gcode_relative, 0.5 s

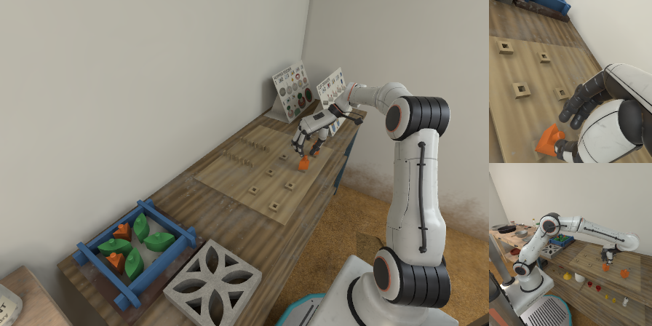R 527 -374 121, 5 5 -100, 66 75 7, 27, tips 21 42 177, 34 90 178, 9 91 178, -14 57 94, -30 55 85. Base. Camera 165 440 736, 52 -58 -63, -74 -67 1

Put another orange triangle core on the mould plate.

G91 G1 X0.2 Y-0.4 Z-18.9 A0.0 B0.0 C0.0 S7.7
M100 (thumb) 0.2 3.6 0.0
M100 (index) 0.6 -8.1 0.2
M100 (middle) 0.0 -6.1 0.1
